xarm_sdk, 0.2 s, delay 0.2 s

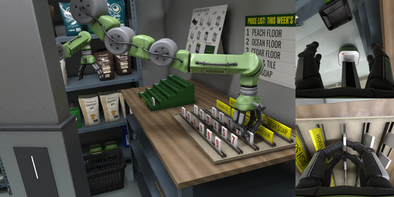R 46 -772 63, 0 0 -100, -40 92 0, 2, tips 18 -9 147, 18 10 147, -18 7 147, -18 -6 147. L 639 102 167, 0 0 -100, 0 -100 0, 126, tips 18 74 147, 18 -74 147, -18 -74 147, -18 74 147. Base. Camera -852 -596 503, 93 20 -31, 18 -98 -9
right.set_servo_cartesian([45.5, -772.3, 63.3, 179.8, -0.1, -156.6])
right.set_gripper_position(17)
right.move_thumb(18.4, -8.8, 147.0)
right.move_index(18.4, 9.7, 147.2)
right.move_middle(-18.4, 7.3, 146.9)
right.move_ring(-18.4, -6.1, 146.9)
left.set_servo_cartesian([638.8, 102.3, 167.2, -179.9, 0.1, 0.0])
left.set_gripper_position(850)
left.move_thumb(18.4, 74.0, 146.6)
left.move_index(18.4, -74.1, 146.5)
left.move_middle(-18.4, -74.1, 146.5)
left.move_ring(-18.4, 74.1, 146.5)
base.move(0.0, 0.0, 0.0)

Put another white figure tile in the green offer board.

right.set_servo_cartesian([45.4, -772.4, 70.4, 179.8, 0.0, -156.6])
right.set_gripper_position(0)
right.move_thumb(18.4, 3.3, 142.0)
right.move_index(18.4, -8.4, 139.1)
right.move_middle(-18.4, -6.3, 139.9)
right.move_ring(-18.4, 7.5, 139.8)
left.set_servo_cartesian([638.9, 102.0, 167.3, -179.9, 0.0, 0.0])
base.move(0.1, 0.0, 0.0)
